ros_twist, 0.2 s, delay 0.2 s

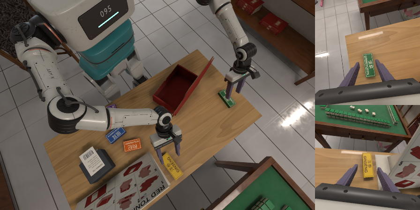R 644 -204 858, 49 -32 -81, -39 -91 12, 76. L 696 279 852, 35 -12 -93, -33 -94 0, 61. Base. Camera 604 -238 1600, -22 24 -94, 75 66 -1

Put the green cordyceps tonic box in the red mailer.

right_twist: {linear: {x: 0.000, y: 0.000, z: 0.000}, angular: {x: 0.00, y: 0.00, z: 0.00}}
right_gripper: {position: 0.076}
left_twist: {linear: {x: 0.004, y: -0.004, z: 0.000}, angular: {x: 0.00, y: 0.00, z: 0.00}}
left_gripper: {position: 0.061}
cmd_vel: {linear: {x: 0.000, y: 0.000}, angular: {z: 0.00}}
